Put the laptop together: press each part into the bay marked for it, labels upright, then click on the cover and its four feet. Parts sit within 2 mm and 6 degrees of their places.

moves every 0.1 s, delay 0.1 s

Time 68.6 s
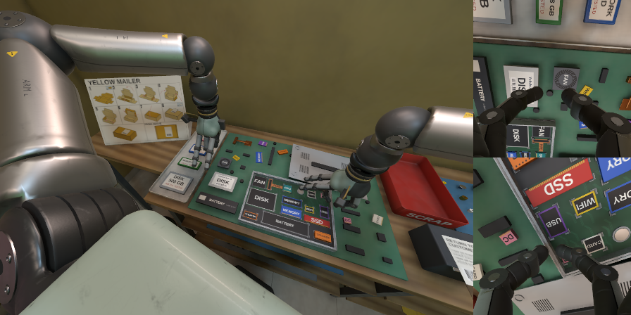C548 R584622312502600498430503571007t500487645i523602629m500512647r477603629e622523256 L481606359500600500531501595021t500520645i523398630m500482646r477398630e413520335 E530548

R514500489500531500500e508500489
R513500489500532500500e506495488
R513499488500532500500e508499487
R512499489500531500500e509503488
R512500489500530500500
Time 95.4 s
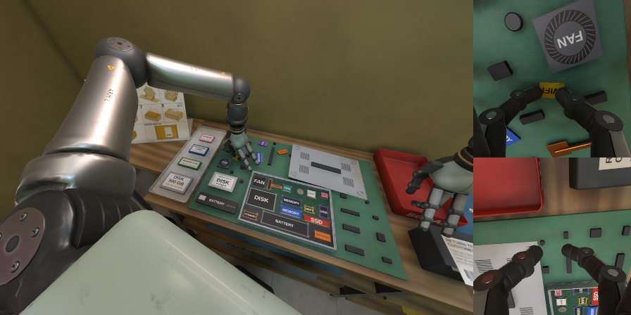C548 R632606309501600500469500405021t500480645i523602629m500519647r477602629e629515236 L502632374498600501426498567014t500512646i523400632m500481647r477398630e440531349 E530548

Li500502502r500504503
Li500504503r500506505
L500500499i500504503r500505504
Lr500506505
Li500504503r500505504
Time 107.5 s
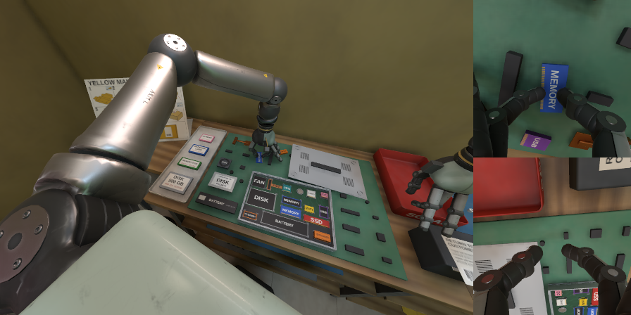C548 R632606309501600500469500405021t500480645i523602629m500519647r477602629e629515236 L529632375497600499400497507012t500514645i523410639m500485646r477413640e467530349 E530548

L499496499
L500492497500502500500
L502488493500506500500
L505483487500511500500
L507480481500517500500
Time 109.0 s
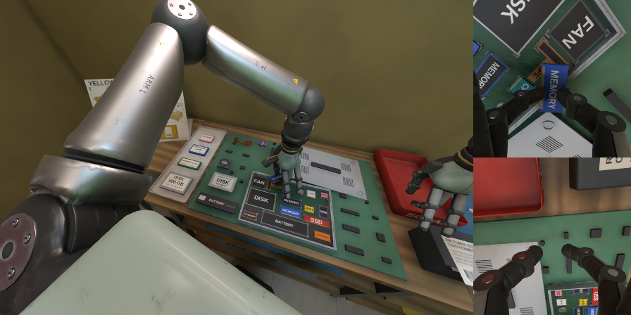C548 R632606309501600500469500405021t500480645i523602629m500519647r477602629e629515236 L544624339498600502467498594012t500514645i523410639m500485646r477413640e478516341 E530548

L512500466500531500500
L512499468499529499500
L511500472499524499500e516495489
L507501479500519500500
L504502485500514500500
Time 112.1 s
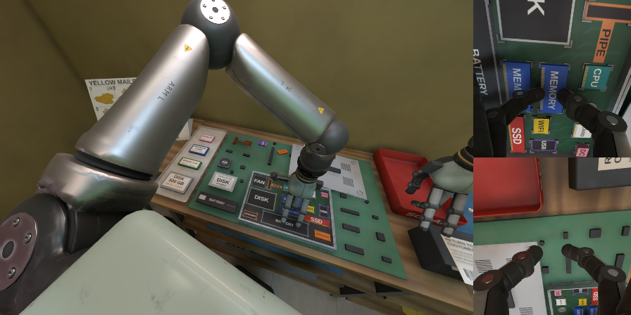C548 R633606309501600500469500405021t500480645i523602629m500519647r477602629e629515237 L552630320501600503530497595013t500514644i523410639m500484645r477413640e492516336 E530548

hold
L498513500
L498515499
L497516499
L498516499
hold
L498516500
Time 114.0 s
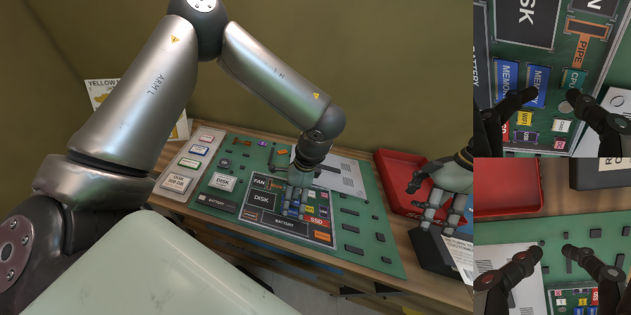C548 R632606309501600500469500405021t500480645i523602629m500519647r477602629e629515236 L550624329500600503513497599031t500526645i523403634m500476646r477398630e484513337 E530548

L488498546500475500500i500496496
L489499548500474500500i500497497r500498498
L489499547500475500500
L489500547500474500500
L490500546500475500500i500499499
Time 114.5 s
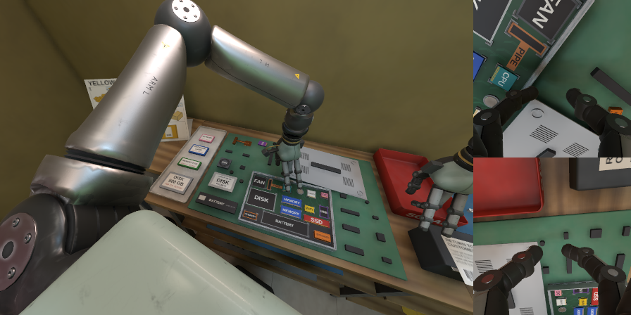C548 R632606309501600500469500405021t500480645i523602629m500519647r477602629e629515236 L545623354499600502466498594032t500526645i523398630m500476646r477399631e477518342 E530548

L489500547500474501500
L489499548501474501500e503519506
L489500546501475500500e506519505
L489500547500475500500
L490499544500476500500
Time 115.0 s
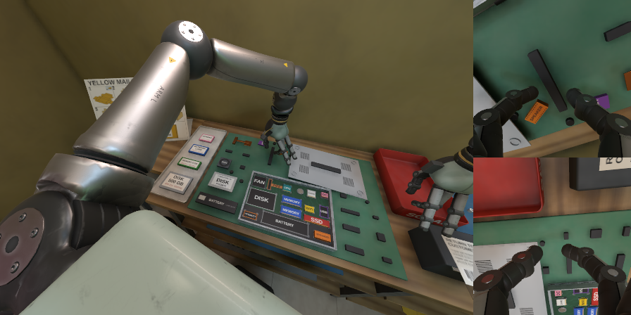C548 R632605309501600500469500405021t500480645i523602629m500519647r477602629e629515236 L539623380498600501425498566032t500526645i523398629m500476646r477399631e479526345 E530548

L492500536501480500500
L493500529501484500500
L495500519501489500500
L496501511501493500500
L498502504
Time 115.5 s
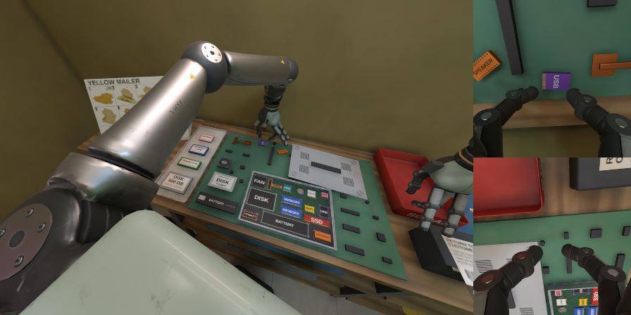C548 R632605308501600500469500405021t500480645i523602629m500519647r477602629e629515236 L536623397497600500408497540032t500526645i523398629m500476646r477399631e486533344 E530548

L499503500
L499503499500500500500
hold
hold
hold
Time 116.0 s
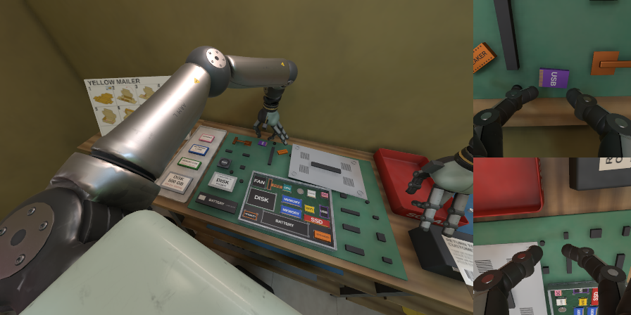C548 R632605308501600500469500405021t500480645i523602629m500519647r477602629e629515236 L536624398497600500408497539032t500526645i523398629m500476646r477399631e486534344 E530548

hold
L498499498
hold
L498499498
hold
hold
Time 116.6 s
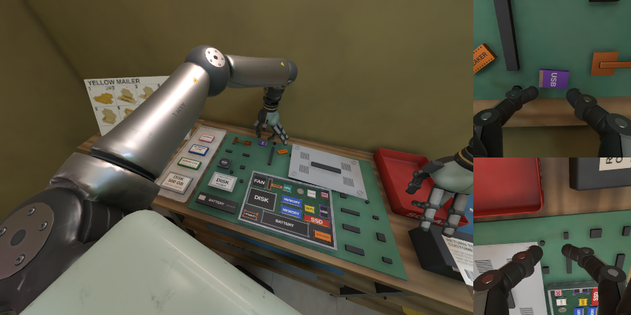C548 R632605309501600500469500405021t500480645i523602629m500519647r477602629e629515236 L536624398497600500408497539032t500526645i523398629m500476646r477399631e486534344 E530548

hold
L498505498
L498511498
L498513499500501500500
L498512499
L498509499
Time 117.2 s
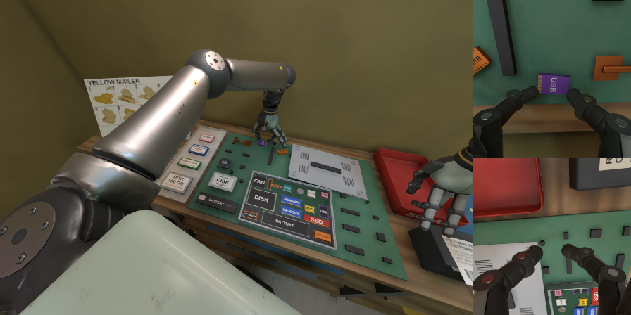C548 R632605309501600500469500405021t500480645i523602629m500519647r477602629e629515236 L536629398497600500408497540032t500526645i523398629m500476646r477399631e486537345 E530548

L498507499
L499505499
L499503499
hold
Lm500499501
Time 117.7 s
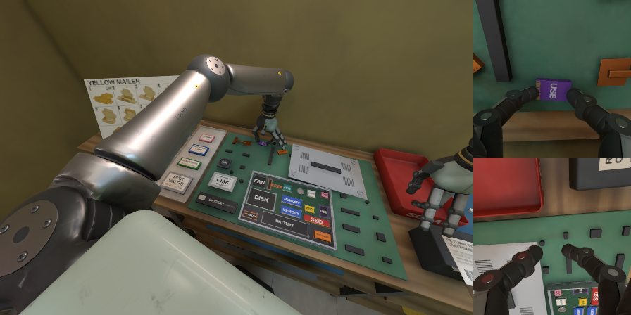C548 R632605309501600500469500405021t500480645i523602629m500519647r477602629e629515236 L535632398497600501408497540031t500526645i523398629m500477646r477399631e486538346 E530548

hold
Lt500500499
Lt500497499r500498498
Lt500495500
L499500498
hold
Lt500494500
hold
L499500498t500494500
Lt500494500
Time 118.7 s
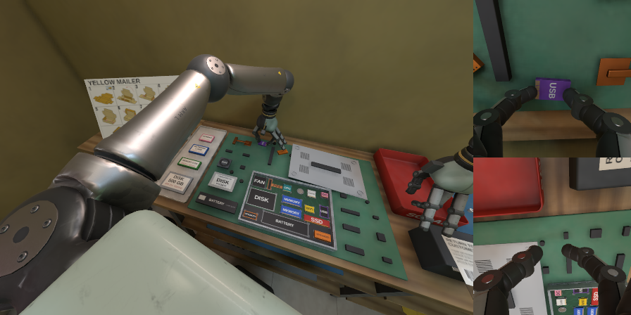C548 R632605309501600500469500405021t500480645i523602629m500519647r477602629e629515236 L535631398497600501408497540027t500520645i523398629m500475647r477400631e486538346 E530548

Lt500494500
Lt500498499m500503499r500498498
Lt500496498i500503503m500508498r500500499
Lt500495498i500505505r500502502
Lt500495498i500506505r500503503
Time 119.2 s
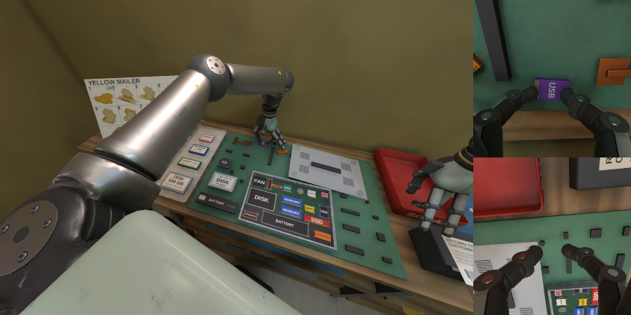C548 R632605309501600500469500405021t500480645i523602629m500519647r477602629e629515236 L535631398497600501408497540023t500519645i523399631m500478646r477402633e486538346 E530548

Li500506505r500503502
L499499499i500505504r500503502
L499497498i500505504r500503502
L501492495500502500500i500503502r500505503
L503488490500504500500
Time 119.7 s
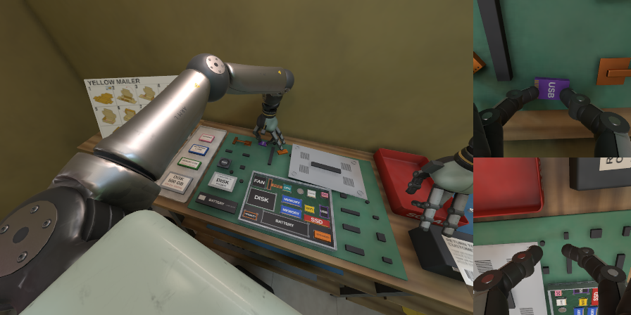C548 R632606308501600500469500405021t500480645i523602629m500519647r477602629e629515236 L536630397497600500409497541023t500518645i523407637m500477647r477407637e485537345 E530548

L507486481500508500500r500505503
L511486473500512500500i500502501r500504503
L515488465500516499500
L518492457500520500500i500503502r500502501
L520496453500522500500i500503502
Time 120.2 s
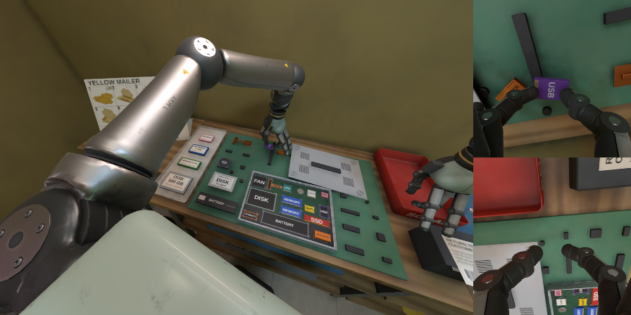C548 R632605309501600500469500405021t500480645i523602629m500519647r477602629e629515236 L543624381498600501422497563023t500518645i523410639m500477647r477413641e482529344 E530548

L522498452499522500500e509490493
L521499452499522500500e513491492
L522499453500523500500e514493492
L521499453500523500500e516494491
L521499452499522499500e518496490
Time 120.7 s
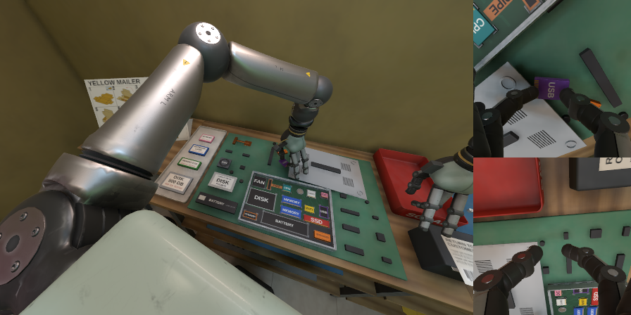C548 R632606309501600500469500405021t500480645i523602629m500519647r477602629e629515236 L555624355498600502456497590023t500518645i523412640m500477647r477413641e488524340 E530548

L522499452499522499500e520496488
L522499452500523500500e523495485
L522499452500523500500
L522499452499522500500
L521499453499522500500
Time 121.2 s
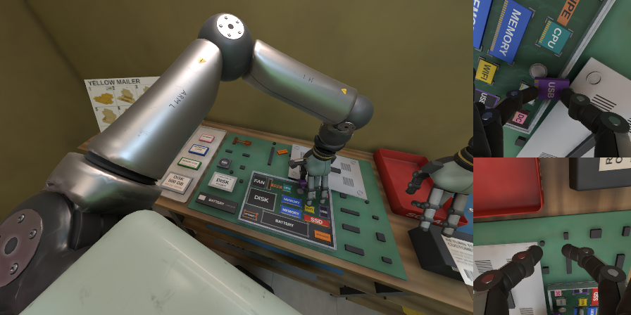C548 R632606309501600500469500405021t500480645i523602629m500519647r477602629e628515236 L568624329499600502497498600023t500518645i523412640m500477647r477413641e500521332 E530548

L519499456500521499500
L516500463500517499500
L513500471500514499500
L508500480500510500500
L504501489500505500500
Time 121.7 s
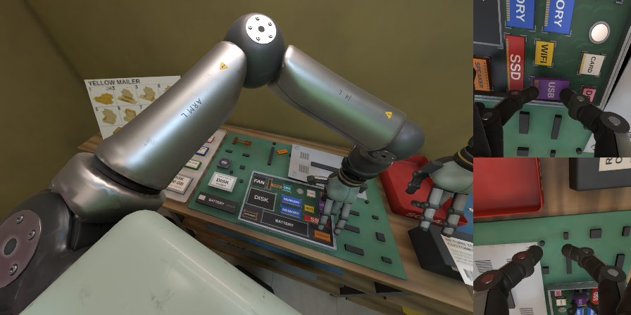C548 R632606309501600500469500405021t500480645i523602629m500519647r477602629e628515236 L577624311500600502528498596023t500518645i523412640m500477647r477413641e510520324 E530548

L501503495
L499505499
hold
hold
L499499499
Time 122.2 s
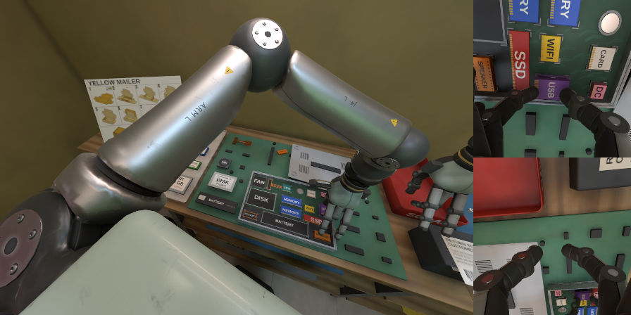C548 R632606309501600500469500405021t500480645i523602629m500519647r477602629e628515236 L577626310500600502529498596023t500518645i523412640m500477647r477413641e511521324 E530548

L499499499500501500500
Le502498497
hold
hold
L499501500500499499500
L500502501501498498500
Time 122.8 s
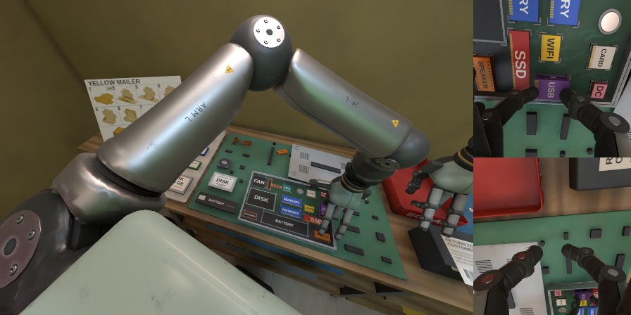C548 R632606309501600500469500405021t500480645i523602629m500519647r477602629e628515236 L577626310500600502530498595023t500518645i523412640m500477647r477413641e511521323 E530548

L500503500
L499503499
L499504500
L499505500
L499504500
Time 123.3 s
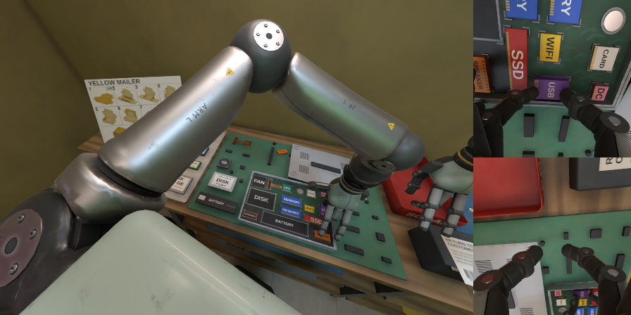C548 R632606309501600500469500405021t500480645i523602629m500519647r477602629e628515236 L578628310501600503528497596023t500518645i523412640m500477647r477413641e511522324 E530548

L498504500
L498504499
L498505499
hold
hold
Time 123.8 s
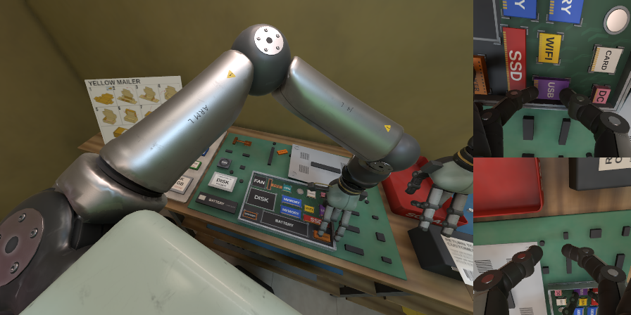C548 R632606309501600500469500405021t500480645i523602629m500519647r477602629e629515237 L578629310502600502528498596023t500518645i523412640m500477646r477411639e511523324 E530548

hold
hold
hold
hold
hold
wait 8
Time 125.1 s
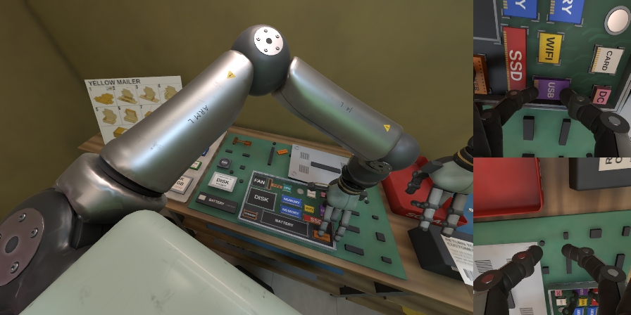C548 R632606309501600500469500405021t500480645i523602629m500519647r477602629e629515237 L578629310501600501528498596023t500518645i523412640m500477646r477411639e511523324 E530548

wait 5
L498501499501500500500i500501500
L498499499t500499499i500498499m500504499r500500501
L499497499t500509500i500491494m500496500r500493496
L498494499t500519500i500487491m500488500r500490492
L494490500500500500500t500520500i500489492m500486500r500489491
L490487503i500492494
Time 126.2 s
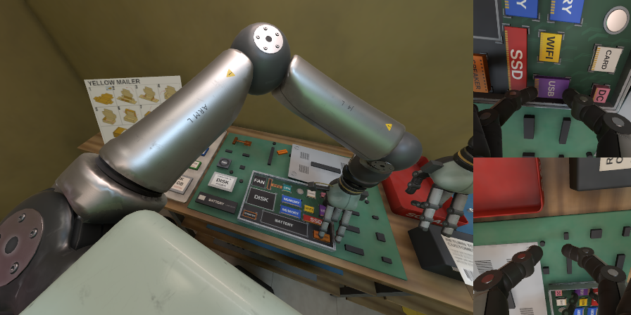C548 R632606309501600500469500405021t500480645i523602629m500519647r477602629e628515236 L578628310501600502528498596033t500524645i523405636m500473646r477405636e511522324 E530548

L482486506m500495500r500492493
L473486508r500496496
L463489511r500497497
L456493514r500498498e464489519
L453497515r500497498e461491519
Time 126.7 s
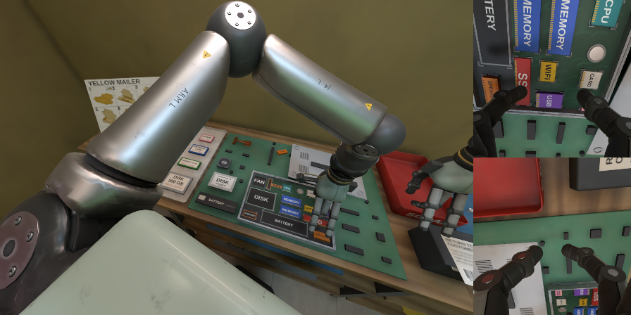C548 R632606309501600500469500405021t500480645i523602629m500519647r477602629e628515236 L564621314501600502528498596057t500538645i523398629m500463646r477400632e495515332 E530548

L451499516e459494518
L450499516499501501500e458496517
L451499515e458497514
L450500516e456498512
L451500516e455499509
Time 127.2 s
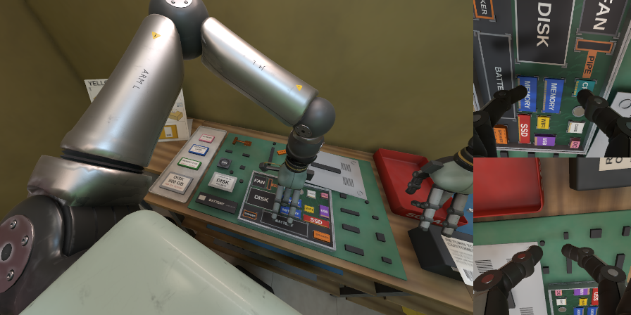C548 R632606309501600500469500405021t500480645i523602629m500519647r477602629e629515236 L538621323501600501529499596058t500539645i523398629m500463646r477398629e471512341 E530548

L452499516500500501500
L452499515
L451500515
L452500515
L452499516500501501500e449516500
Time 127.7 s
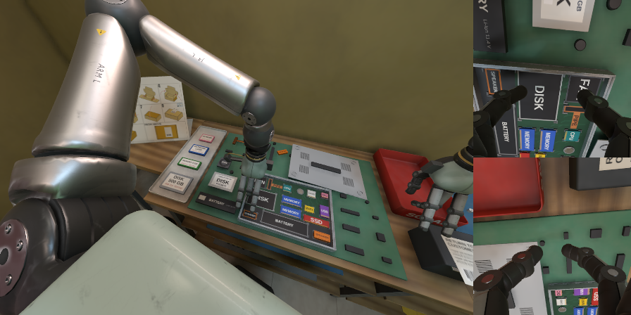C548 R632606309501600500469500405021t500480645i523602629m500519647r477602629e629515236 L511621331501600500529500596058t500539645i523398629m500463646r477398629e443514343 E530548

L454499516
L461500512
L470500509500500501500
L481500506
L488501503
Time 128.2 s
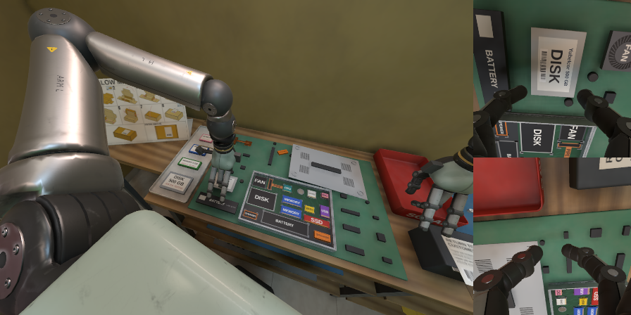C548 R633606309501600500469500405021t500480645i523602629m500519647r477602629e629515236 L491621338500600500530500595058t500539645i523398629m500463646r477398629e422521340 E530548

L495502501
L499503500
L500502499
L500501499
hold
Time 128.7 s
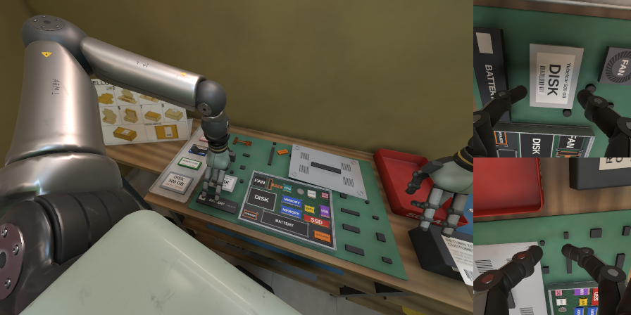C548 R632606309501600500469500405021t500480645i523602629m500519647r477602629e629515236 L489622339500600500530500595058t500539645i523398629m500463646r477398629e421522340 E530548

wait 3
L500499499
hold
hold
L500505499
L500510499
L500512500
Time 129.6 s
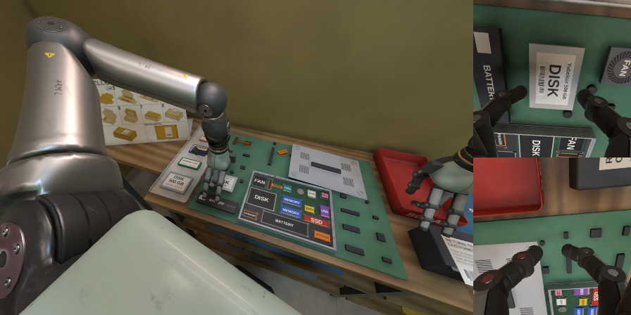C548 R632606309501600500469500405021t500480645i523602629m500519647r477602629e629515236 L489625339500600500530500595058t500539645i523398629m500463646r477398629e422523341 E530548

L500511500
L500509499
L500506499
L499504499e501508503
L499503500e500509503
